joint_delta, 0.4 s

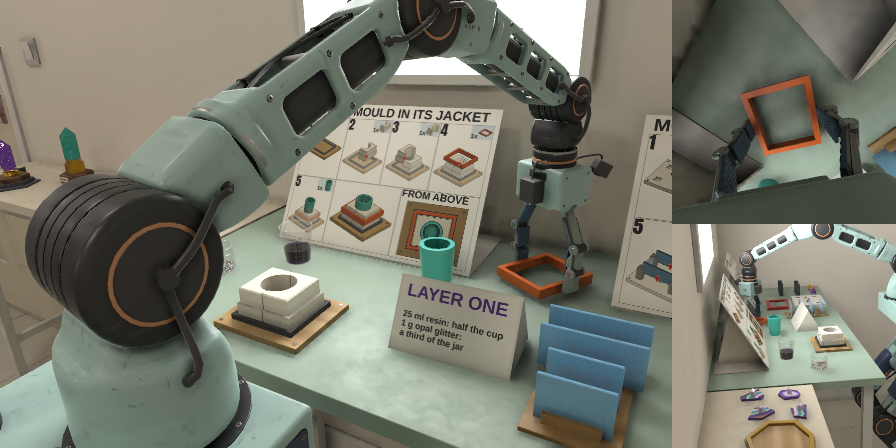R joints 12 60 -7 58 7 63 15, 661 -177 823, 0 0 -100, -56 -83 0, 98. Torso joints 305. Base. Camera -181 -325 1230, 78 51 -36, 53 -85 -6

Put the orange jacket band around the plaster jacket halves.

R492427495498494574508491
